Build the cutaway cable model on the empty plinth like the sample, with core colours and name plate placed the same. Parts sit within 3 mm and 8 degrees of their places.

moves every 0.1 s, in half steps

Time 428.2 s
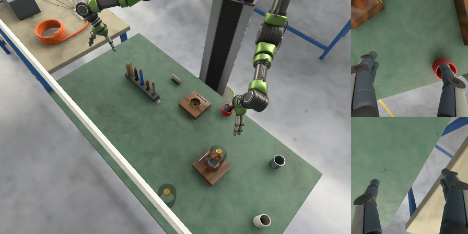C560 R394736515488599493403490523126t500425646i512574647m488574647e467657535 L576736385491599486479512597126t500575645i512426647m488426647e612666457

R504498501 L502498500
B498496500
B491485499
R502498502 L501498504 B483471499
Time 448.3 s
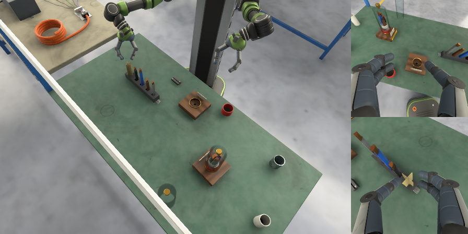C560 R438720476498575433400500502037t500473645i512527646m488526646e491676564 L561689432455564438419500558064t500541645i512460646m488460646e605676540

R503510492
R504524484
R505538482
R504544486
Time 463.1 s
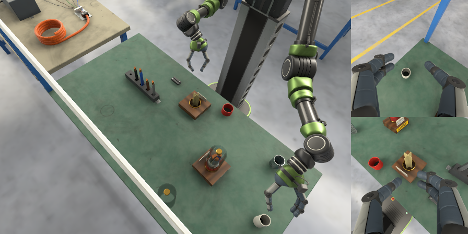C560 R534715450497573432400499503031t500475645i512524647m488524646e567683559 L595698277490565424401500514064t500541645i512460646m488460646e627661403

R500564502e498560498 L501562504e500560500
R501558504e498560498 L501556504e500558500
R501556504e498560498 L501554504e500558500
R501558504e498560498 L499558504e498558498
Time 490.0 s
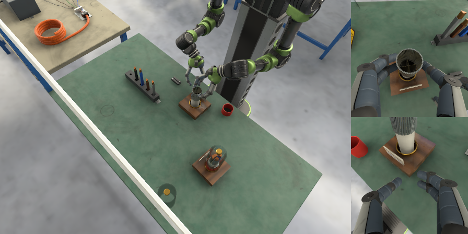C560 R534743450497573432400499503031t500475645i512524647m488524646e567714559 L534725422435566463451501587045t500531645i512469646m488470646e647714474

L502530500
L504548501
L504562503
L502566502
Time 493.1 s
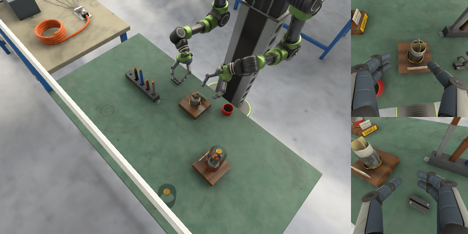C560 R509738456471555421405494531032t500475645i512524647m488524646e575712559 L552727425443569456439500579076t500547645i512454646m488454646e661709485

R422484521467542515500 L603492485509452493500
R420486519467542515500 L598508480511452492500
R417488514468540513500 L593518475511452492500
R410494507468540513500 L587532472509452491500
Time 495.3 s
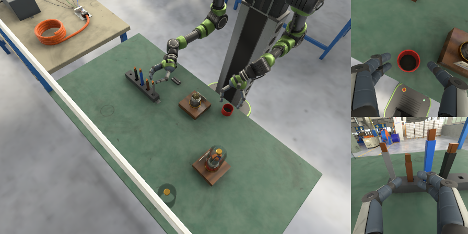C560 R476739453432521430428499570032t500475645i512524647m488524646e571714555 L579742416475579444409500541076t500547645i512454646m488454646e670700502

L496522487
L494536485
R500500498 L496540487
L499540494
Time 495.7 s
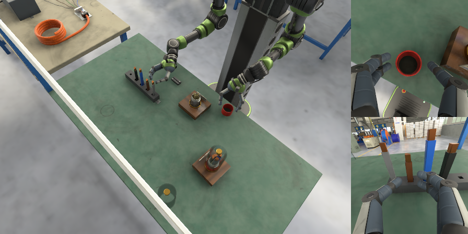C560 R476739453432521430428499570032t500475645i512524647m488524646e571714555 L578747414476579443408500540076t500547645i512454646m488454646e668701501

L500532498
L502522500
hold
hold
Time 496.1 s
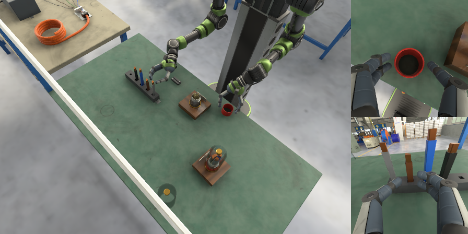C560 R476739453432521430428499570032t500475645i512524647m488524646e571714554 L579751414476579443408500540076t500547645i512454646m488454646e667701501

Lt500495500i500504500m500504500
Lt500487500i500512500m500512500
Li500512500m500512500
Lt500493500i500507500m500507500
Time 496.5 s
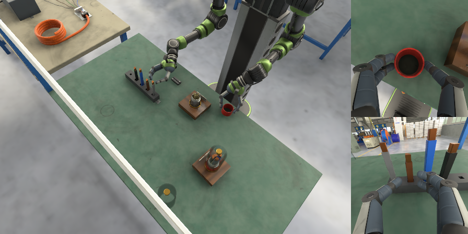C560 R476739453432521430428499570032t500475645i512524647m488524646e571714554 L579751414476579443408500540056t500537645i512463647m488463647e667701501

Lt500491499i500507499m500507499
Lt500479495i500516497m500516497
Lt500467488i500526493m500526493
hold
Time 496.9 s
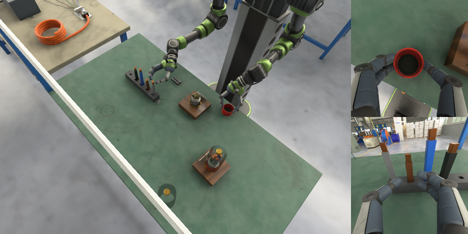C560 R476739453432521430428499570032t500475645i512524647m488524646e571714554 L579751414476579443408500540051t500533644i512464646m488465646e667701501

Lt500470490i500527494m500526494
Lt500473491i500525494m500525494
Lt500474493i500524495m500524495
Lt500476493i500523495m500523495
Lm500522495
Lt500476493i500522495m500521495
Lt500477494m500521496
L500496500i500521496m500520496
L500484500
L498464502500502500500
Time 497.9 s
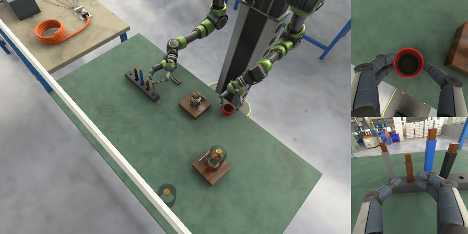C560 R476739453432521430428499570032t500475645i512524647m488524646e571714554 L579750413476579443408500540052t500533644i512464646m488465646e667701501

L487434504500508500500
L471408506500516500500
L448390510500524500500
L425384513500532500500
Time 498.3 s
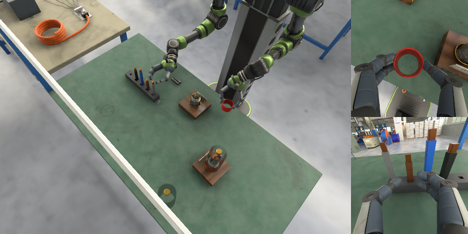C560 R476739453432521430428499570032t500475645i512524647m488524646e571714554 L575738414472579445411500546052t500533644i512464646m488465646e666703498

L407388516500538500500
L392396518500544500500t500478494i500520496
L384408521502550500500
L377422522502552500500
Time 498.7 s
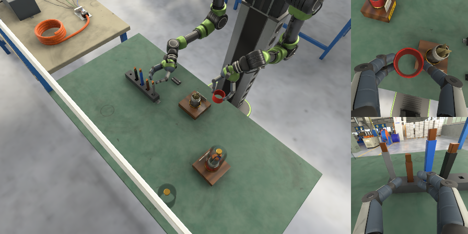C560 R476739453432521430428499570032t500475645i512524647m488524646e571714554 L559722417461579452423500564052t500533644i512464646m488465646e656711483

L375442522500552500500
L377464522500550500500
R502498502 L400496518500542500500
L429520514502532500500
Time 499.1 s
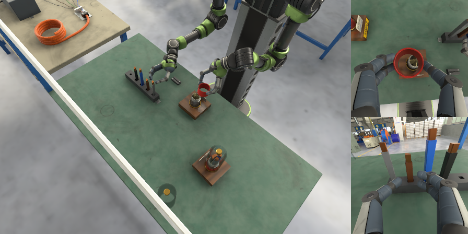C560 R476739453432521430428499570032t500475645i512524647m488524646e571714554 L540715420450579465443501582052t500533644i512464646m488465646e638715468

L460532510502520502500
L481530505500512502500
L493522503
L500514502
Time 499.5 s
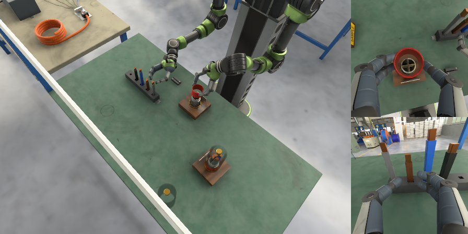C560 R476739453432521430428499570032t500475645i512524647m488524646e571714555 L534719422447579469450500587052t500533644i512464646m488465646e636715467

L502508500500502500500
hold
hold
hold
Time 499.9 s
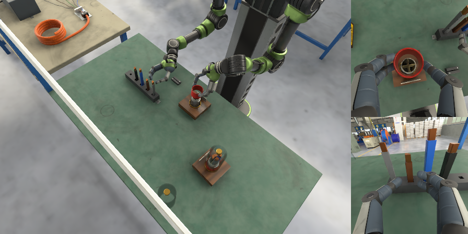C560 R476739453432521430428499570032t500475645i512524647m488524646e571714555 L534721421446579470451500587052t500533644i512464646m488465646e636715467

L502498502
hold
L502500502
L499508504501500496500
L499518504501500492500
L497536504
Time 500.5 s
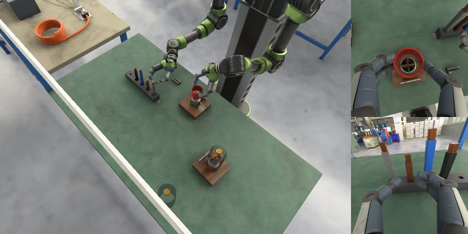C560 R476739453432521430428499570032t500475645i512524647m488524646e571714555 L534723422448580470451501587052t500533644i512464646m488465646e636715467

L500550502
L502552502
L504542503
L504532503
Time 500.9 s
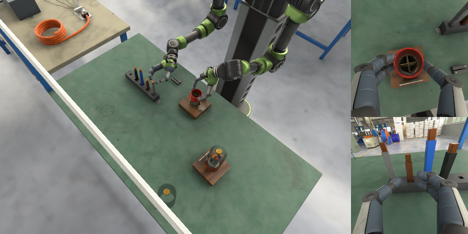C560 R476739453432521430428499570032t500475645i512524647m488524646e571714555 L534730422449581471451501587052t500533644i512464646m488465646e638715468

L502524502
hold
L500508500
hold
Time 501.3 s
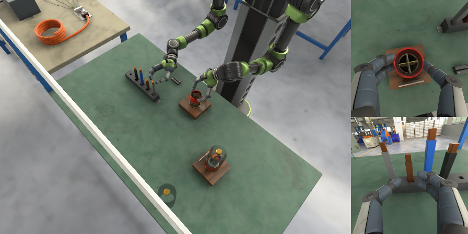C560 R476739453432521430428499570032t500475645i512524647m488524646e571714555 L534733422449581471451501587052t500533644i512464646m488465646e639715468

hold
hold
L502514502
L502532502
L504546503
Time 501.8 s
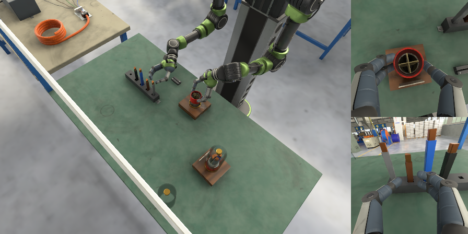C560 R476739453432521430428499570032t500475645i512524647m488524646e571714555 L534735422449581470451501587052t500533644i512464646m488465646e639715469

L504550501
L504544501
L504538501
L502532502
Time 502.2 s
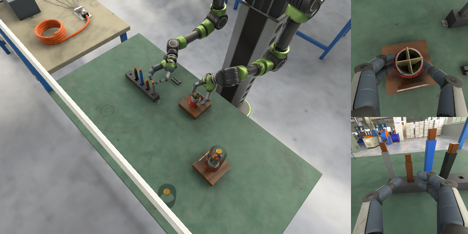C560 R476739453432521430428499570032t500475645i512524647m488524646e571714555 L534741422449581471451501587052t500533644i512464646m488465646e641715470

L502528502
hold
L500510500
hold
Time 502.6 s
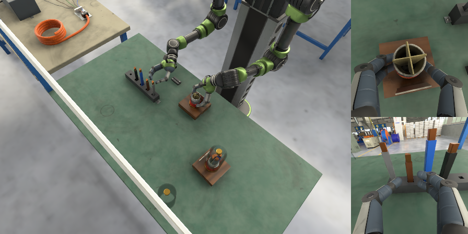C560 R476739453432521430428499570032t500475645i512524647m488524646e571714555 L534745422449581470451501587052t500533644i512464646m488465646e642715470

hold
hold
hold
Lt500489498i500511498m500510498
Lt500501500i500501500m500501500
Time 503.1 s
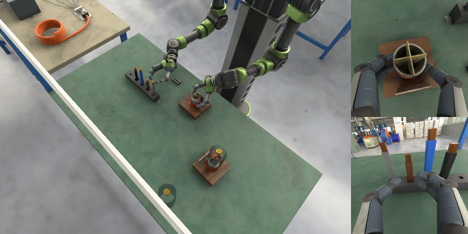C560 R476739453432521430428499570032t500475645i512524647m488524646e571714555 L534746422449581470451501587052t500534645i512464646m488465646e642715470

Lt500501500i500498500m500499500
Lt500502500i500497500m500497500
Lt500503500i500496500m500496500
Lt500508500i500493500m500493500
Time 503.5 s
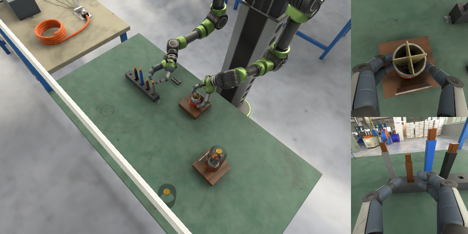C560 R476739453432521430428499570032t500475645i512524647m488524646e571714555 L534746422449581470451501587059t500537645i512461646m488461646e642715470

Li500495500m500493500
Li500497500m500496500
Lt500503501
hold
R497504495 L506492503
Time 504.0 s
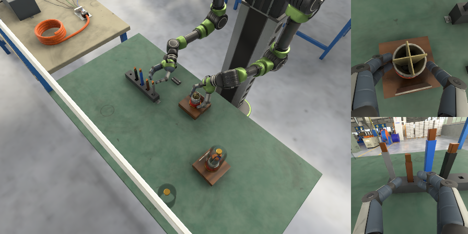C560 R476739453432521430428499570032t500475645i512524647m488524646e571714555 L534746422449581471451501587071t500544645i512457646m488456646e642715470

R486512486500502500500 L513478508
R476518474 L522464513t500491500i500509500m500509500
R467514467 L532450519t500488500i500512500m500512500
R467508465 L541440520t500488500i500512500m500512500
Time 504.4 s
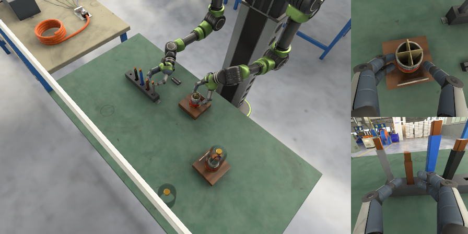C560 R472742449431521431429499570032t500475645i512524647m488524646e567714552 L537740424449581471451501587055t500536646i512465647m488464646e644715472

R468504467 L550430519500502502500t500488500i500512500m500512500
R477500476 L549430521t500489500i500511500m500512500
R486498486 L541438524500500500500t500491498i500506499m500506499
L525454522500498498500t500497500i500502500m500502500
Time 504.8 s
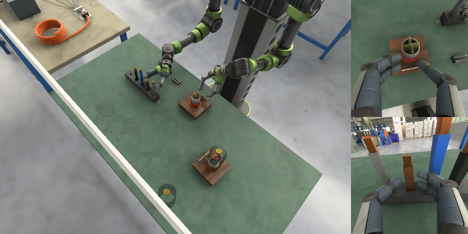C560 R469742445431521431429499570032t500475645i512524647m488524646e562715549 L544730427448581471452501588032t500524645i512475646m488475646e648714475

L514474516t500494498i500504499m500504499
Lt500485495i500513497m500512497
Lt500498500i500501500m500501500
Rt500508500i500491500m500492500 Lt500492498i500507499m500507499
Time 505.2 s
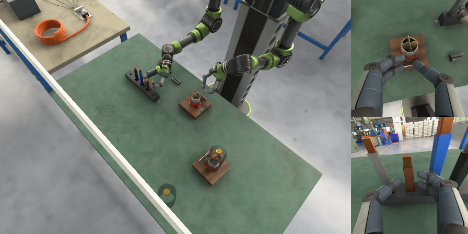C560 R468742445431521431429499570031t500475645i512524647m488524646e562715548 L545728428449581470451501587018t500516643i512481645m488481645e648714475

Rt500511500i500488500m500488500 Lt500509503i500495502m500496502
Rt500511500
Rt500508498i500493498m500494498
Rt500518492i500486494m500486494
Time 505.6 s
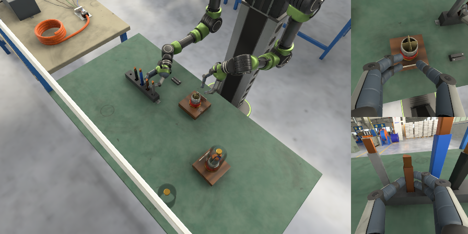C560 R468742445431521431429499570013t500485645i512514647m488515646e562715548 L545728428449581470451501587028t500523645i512478647m488479646e648714475

Rt500526485i500480490m500479490
Rt500524486i500481491m500480491
Rt500524487i500480491m500479491
Rt500525486i500478490m500477489
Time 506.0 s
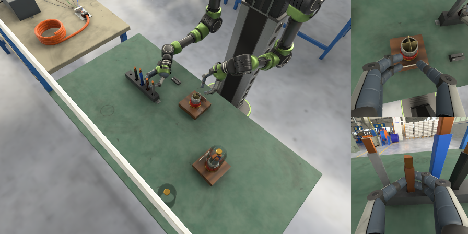C560 R468742445431521431429499570010t500487644i512513646m488514646e562715548 L545728428449581470451501587029t500524645i512478647m488478646e648714475

Rt500526486m500476489
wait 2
R502484502
R502468502
R502444502
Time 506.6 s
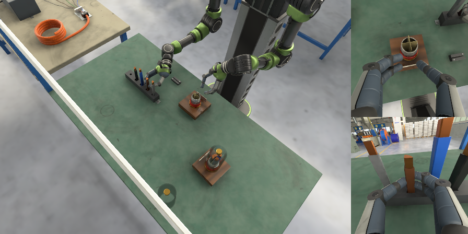C560 R468741445431521431429499570009t500487644i512513646m488514646e562715548 L545728428449581470451501587029t500524645i512478647m488478646e648714475

R502426502500498502500 L500496500
R505404505501492506500 L487488494500504502500
R509384505502486510500 L470474487497508504500
R515372508503478519500 L443458475497514506500
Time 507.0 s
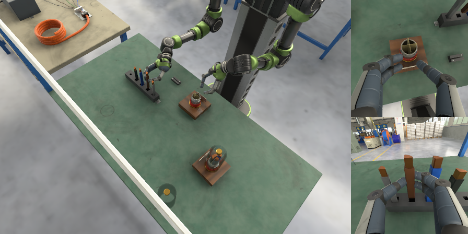C560 R469727446433520429427497568009t500487644i512513646m488514646e563715549 L543727428448581471452501588029t500524645i512478647m488478646e646714474

R517370507507470523500 L422442464495520507500
R518386501508464527500 L405430456495526509500
R515404492510460528500 L398424451492530511500
R513430482512458528500 L394422450490534513500
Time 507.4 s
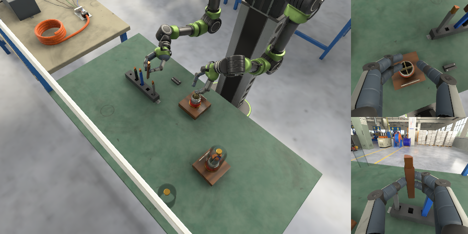C560 R471711446442515420419487556009t500487644i512513646m488514646e560715546 L532719422443578475461502592029t500524645i512478647m488478646e631715463

R508446473512458526500 L392424450489538517500
R505464464513456522500 L394426450489542517500
R501476456513456520500 L398432451489544519500
R496488445514454516500 L402438451487546518500
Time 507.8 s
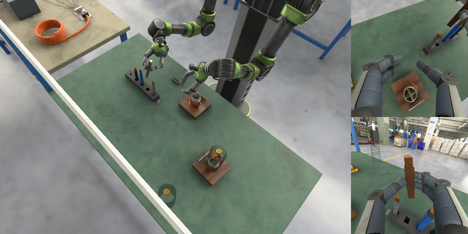C560 R473702440462515409410471532009t500487644i512513646m488514646e549715539 L513706414431571485484505599029t500524645i512478647m488478646e612711449

R491498436514452514500 L404444453487546518500
R487508425513452510500 L404448453487546518500
R482518414511450508500 L402454453489546519500
R478528404512452504500 L400462453489546519500
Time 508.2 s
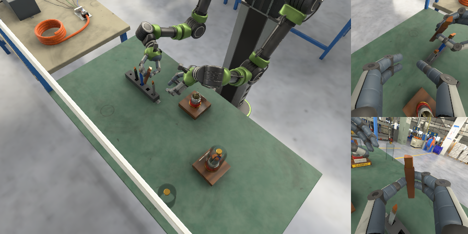C560 R471704429486519403407463506009t500487644i512513646m488514646e533711529 L497698406423563499508511599029t500524645i512478647m488478646e598703436

R475538395510454501500 L398474453489544519500
R475544395508460501500 L400490455489540517500
R477546397506464501500t500525486m500476488 L409506458490536515500
R477544408506470499500 L428520469492528513500
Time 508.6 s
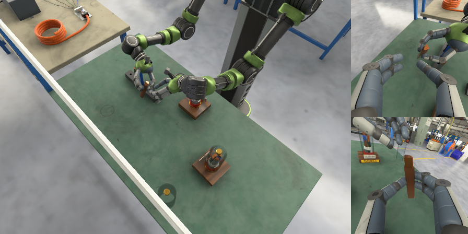C560 R467711412508523403409463483009t500487644i512513646m488514646e516701515 L480696399419557514529518594029t500524645i512478647m488478646e584691426

R482540416504474499500 L450526481493520509500
R484536429504480499500 L471526490495512505500
R490530442504484501500 L484522496
R494522459504488501500 L492516497498504502500
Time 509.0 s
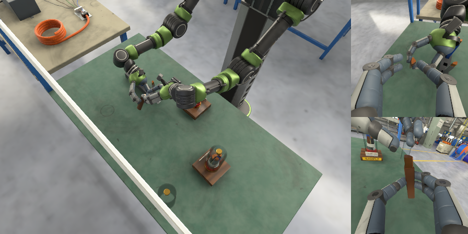C560 R464717400521525405412464471009t500487644i512513646m488514646e504686502 L473700397418554520537522590029t500524645i512478647m488478646e579685422

R498514473502492500500
R500506486 L500504500
hold
Ri500477489m500475488
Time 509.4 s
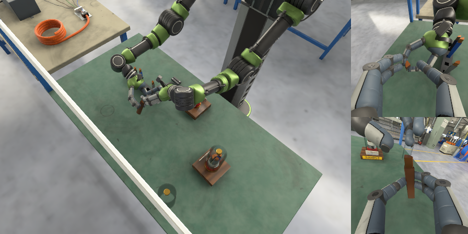C560 R464719396524526406413464467009t500487644i512513646m488514646e500679497 L473701396418554521537522590029t500524645i512478647m488478646e579685422

hold
hold
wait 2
R506496503
hold
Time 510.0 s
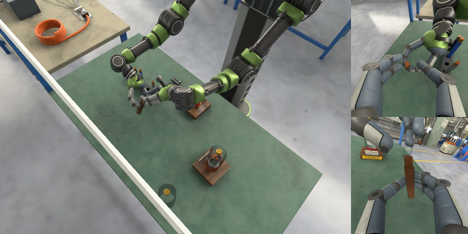C560 R464719396524526407413464467009t500487644i512513646m488514646e500679497 L473701396418554521537522590029t500524645i512478647m488478646e579685422

hold
R506494503500498500500
hold
hold
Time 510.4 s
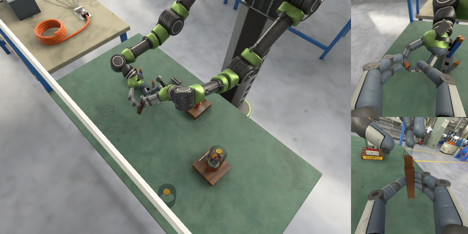C560 R464719396525526407413464467009t500487644i512513646m488514646e500679497 L473701396418554521537522590029t500524645i512478647m488478646e579685422

hold
hold
L496510499500502498500
L490520497503504494500
L484532496
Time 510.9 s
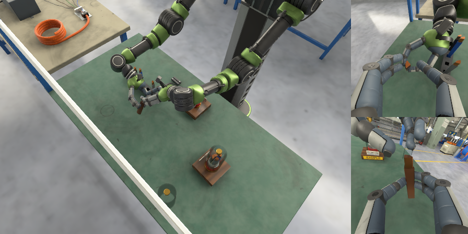C560 R464719396525526407413464467009t500487644i512513646m488514646e500679497 L472703396419554521538522590029t500524645i512478647m488478646e578684421

L484534496
L488536498
L492528499
L498520500
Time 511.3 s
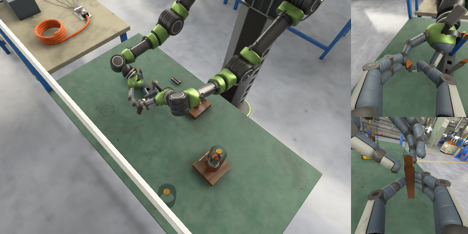C560 R464719396525526407413464467009t500487644i512513646m488514646e500679497 L469708395420555523540520590029t500524645i512478647m488478646e576681420

hold
hold
Lt500497500i500504500m500504500
L502498502t500496500i500505500
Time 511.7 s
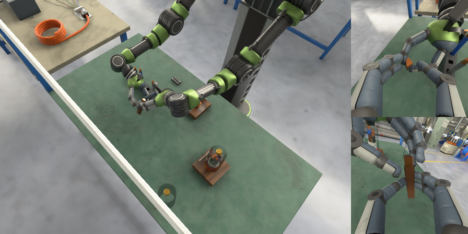C560 R464719396525526407413464466009t500487644i512513646m488514646e500679497 L469710395420555523540520590028t500523645i512478647m488479646e576681420

Lt500496500i500505500m500504500
Rt500525487 Lt500496500i500505500m500505500
Lt500496500i500505500
Lt500496500i500505500m500504500
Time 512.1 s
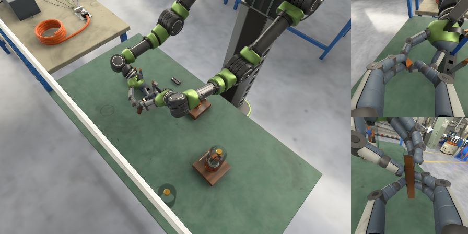C560 R464719396525526407413464467009t500487644i512513646m488514646e500679497 L469710395420555523540520590019t500519645i512483647m488483646e576680420

Lt500496500i500505500m500505500
Lt500496500i500505500
Lt500496500i500505500m500499500
Lt500498500i500505500m500499500
